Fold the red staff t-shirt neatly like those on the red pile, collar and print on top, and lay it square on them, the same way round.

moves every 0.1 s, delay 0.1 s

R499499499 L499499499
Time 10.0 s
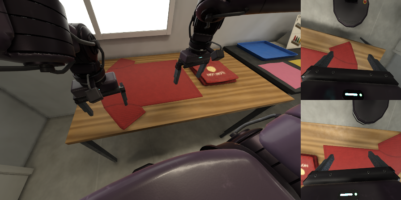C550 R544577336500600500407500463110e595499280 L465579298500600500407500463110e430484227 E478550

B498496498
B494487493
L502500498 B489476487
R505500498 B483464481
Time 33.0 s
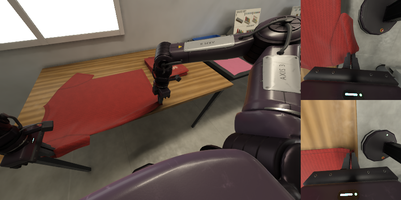C550 R517622340501600497538496407005e581529316 L408610268499600500537500407003e378531202 E478550

R499494502497500499500 L495476515e508479511
R499493503497500499500 L494476518e508480513
R499493504497500499500 L492477521e508481516
R499494504497500499500 L491478523e509482518
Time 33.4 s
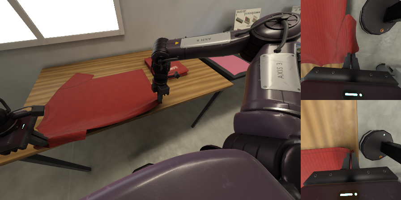C550 R516619341503600492538491408005e578528317 L405599275500600500537500407003e381522206 E478550

R499494505497500499500e487493502 L490481525e510483521
R499495506497500498500e484491501 L490483527e511484524
R498495506497500498500e483492502 L489486530e513484526
R497495506497500499500e483494502 L488489532e517481528
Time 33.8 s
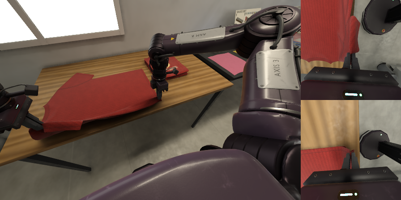C550 R515617344505599487537486408005e573525317 L400591287500600500537500407003e386515215 E478550

R497496508497500499500e483496503 L487493533e517485530
R498498508497500499500 L487497533e514493532
R498500507497500498500 L487503533e513499534
R497500507497500498500e478499503 L487506533
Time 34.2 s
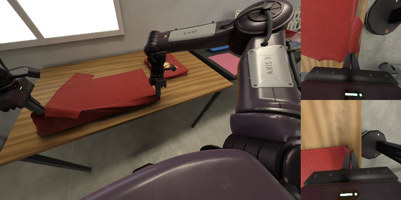C550 R514615347507598482537481409005e567523318 L394588302500600500537500407003e392509227 E478550

R497502507497500499500e478497502 L487510531
R498502507497500499500e478499502 L488514529
R498503506497500499500e479503503 L490517527
R498504505497500499500 L490520525e507519531
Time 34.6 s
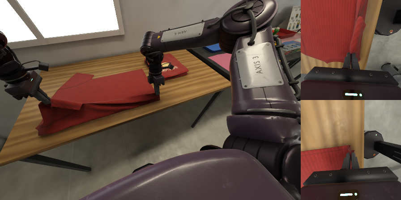C550 R512616351509597477536475410005e559522318 L389592316500600500537500407003e398511242 E478550

R498505505497500499500 L491522522e506521528
R499505504497500499500 L493523519
R499505503497500499500 L494524516
R499505503497500499500 L495524513
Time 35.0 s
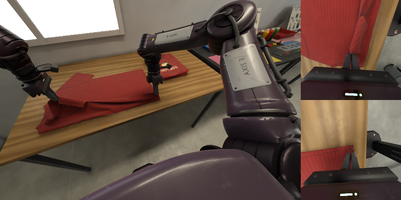C550 R511618353511595472536470412005e552525319 L384602327500600500537500407003e401519253 E478550

R500505502497500499500 L496524510
R499505501498500499500 L497523508
R499504501498500499500 L498522506
R500504501498500499500 L499521504
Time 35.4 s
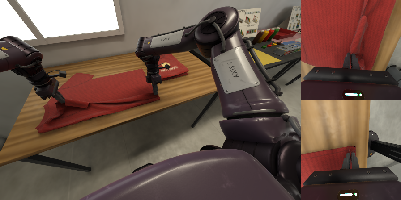C550 R511621355512594468535466413005e546527320 L382613332500600500537500407003e402526259 E478550

R500503501498500499500e482504498 L499520502e500521509
R501503500498500499500e483502498 L499517501e499522508
L500510499
hold
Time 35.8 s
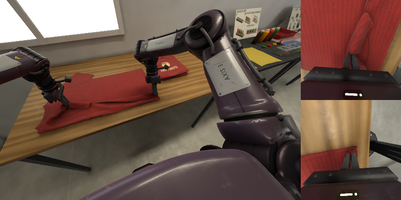C550 R510623356514593465535462414005e540528319 L381623334500600500537500407003e401533262 E478550

hold
hold
L501499499
hold
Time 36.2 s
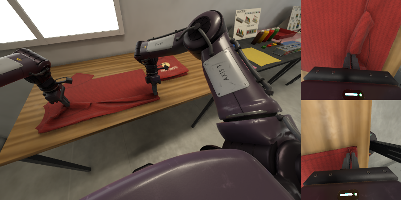C550 R510623356514593465535462414005e540529320 L381624334499600500537500407003e401534262 E478550

R500500499500500500523 L501499498500500500525
L501499498
R501499498
hold
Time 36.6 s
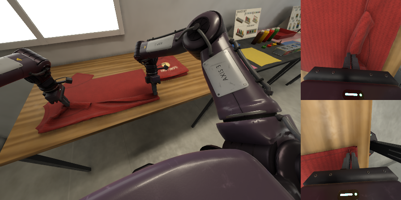C550 R510623356514593465535462414005e540529320 L381623334499600500537500407009e401534262 E478550

hold
hold
hold
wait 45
R500500501502500501500 L500499501502500500500
